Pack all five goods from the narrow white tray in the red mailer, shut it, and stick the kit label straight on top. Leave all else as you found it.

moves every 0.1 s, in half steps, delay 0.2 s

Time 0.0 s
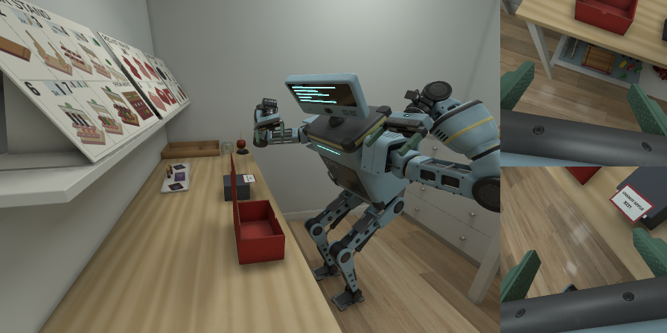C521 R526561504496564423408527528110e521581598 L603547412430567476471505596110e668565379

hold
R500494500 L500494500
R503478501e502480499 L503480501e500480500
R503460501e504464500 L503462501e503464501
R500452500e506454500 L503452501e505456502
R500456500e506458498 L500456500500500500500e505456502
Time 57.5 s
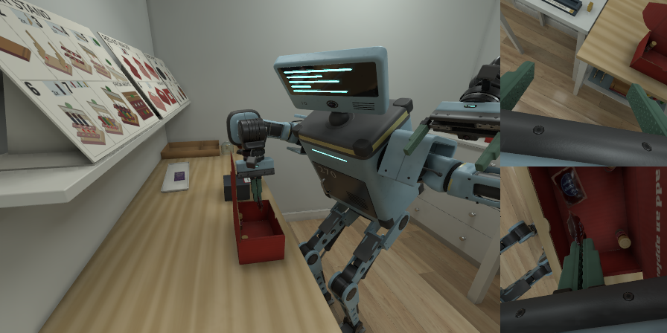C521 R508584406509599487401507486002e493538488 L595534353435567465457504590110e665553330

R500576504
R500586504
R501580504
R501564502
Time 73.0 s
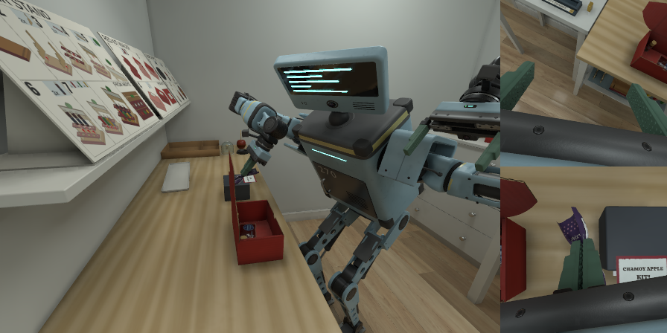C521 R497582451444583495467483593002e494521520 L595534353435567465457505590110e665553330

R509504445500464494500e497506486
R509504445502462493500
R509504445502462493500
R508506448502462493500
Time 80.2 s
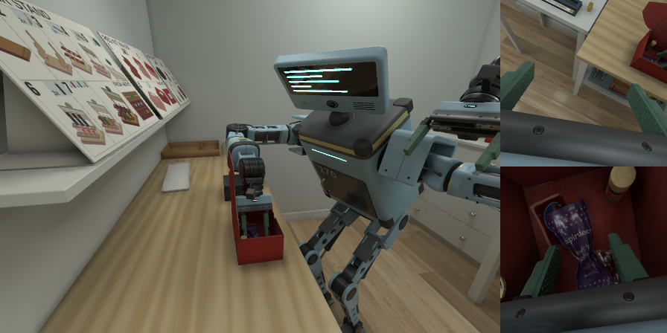C521 R506612397506591460401500485057e489552493 L595534353435567465457504590110e665553330

R502402510500500500494e505446513 Le500500500
R506410538500496500500
R511430568499494498491
R514458591497494497500
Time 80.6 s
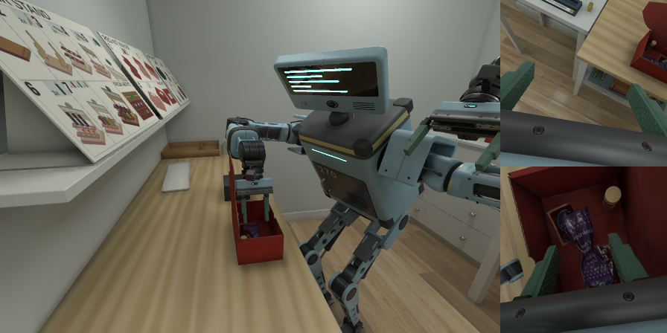C521 R507595397506591460401500485052e489544494 L595534353435567465457504590110e665553330

R514478602495492498491
R513486606497490497500
R506482605497490497492e505502612
R483470594497490497500
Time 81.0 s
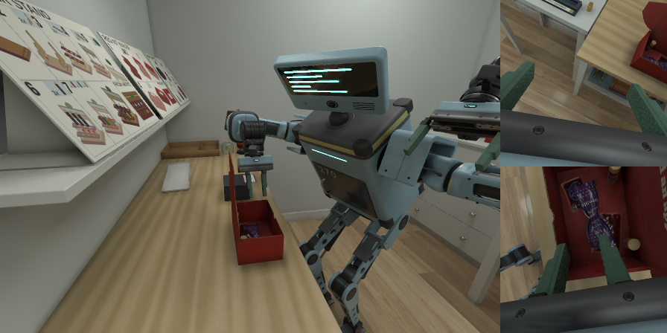C521 R509584415509590458402500480034e487540512 L595534353435567465457504590110e665553330

R457458577495488498500
R432450546495488498500
R416446515497490497500
R408446495497492497500
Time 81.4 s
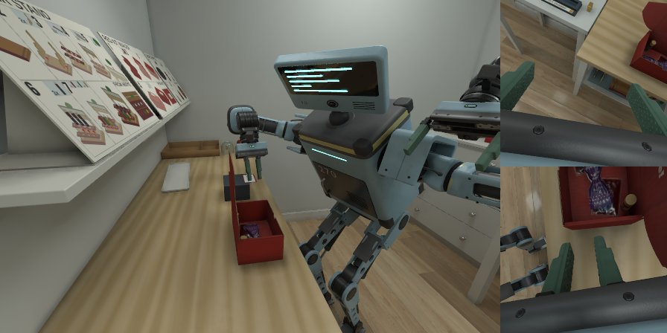C521 R506578435513588455404500473026e489541534 L595534353435567465457504590110e665553330

R408448484497492499500
R410450479497492499500
R417454479497494499500e497478452
R437466486497496499500e499480464
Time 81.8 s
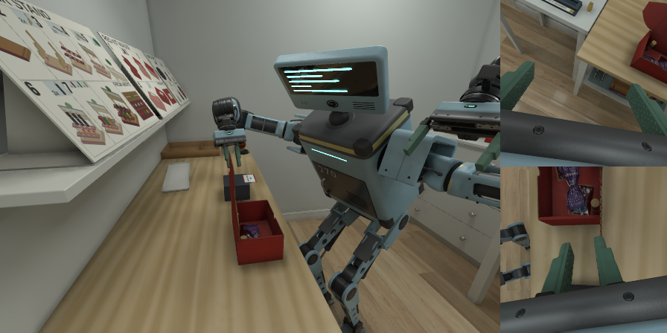C521 R487566436518587453406501466026e488541533 L595534353435567465457505590110e665553330

R458476492498498501500e498490473
R481488495
hold
hold
